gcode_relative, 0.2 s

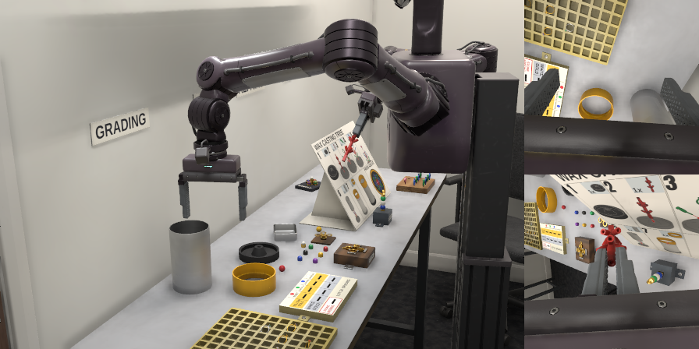R 236 -407 281, 34 58 -74, -6 -77 -63, 9. L 485 395 273, -1 0 -100, 100 0 -1, 110. Base. Camera 134 1566 696, 20 -94 -27, -98 -20 -2

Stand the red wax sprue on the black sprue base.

T1 G91 G1 X23.1 Y52.0 Z3.1 A2.6 B2.8 C2.8 S6.0
